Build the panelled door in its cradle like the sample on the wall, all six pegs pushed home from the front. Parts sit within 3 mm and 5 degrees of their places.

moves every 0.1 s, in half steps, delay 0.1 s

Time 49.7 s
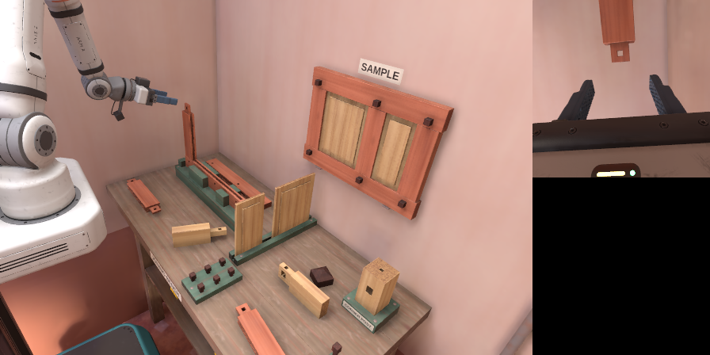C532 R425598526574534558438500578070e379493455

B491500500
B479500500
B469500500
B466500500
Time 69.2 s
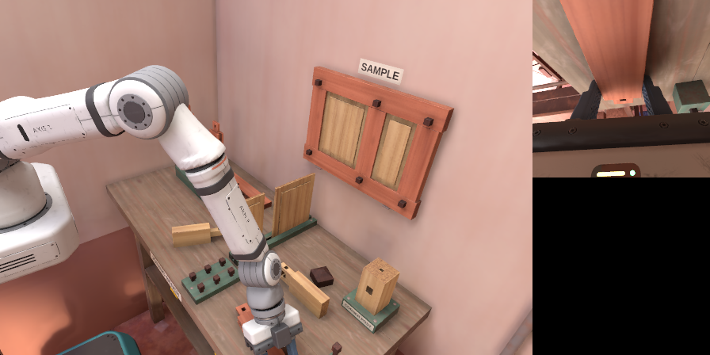C532 R517679345524587458587500550050e456549379

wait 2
R501490504502500499500
R499474512505502497500
R498450531510508492500
R495432548518512488500
R495418565523514485500
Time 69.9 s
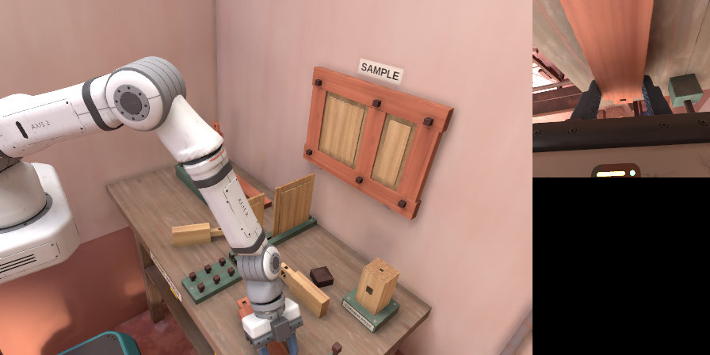C532 R517676346525588459587498549050e454544381

R489412572525516484500
R485410579528518483500
R480410580530518481500
R477412583530518481500
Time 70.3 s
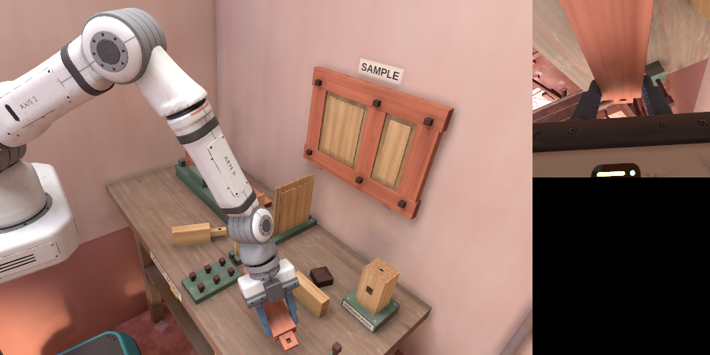C532 R515657361532590472591479536050e446527386

R473414582530518481500
R470418585532518482500
R470420587532518482500
R469426589534518482500
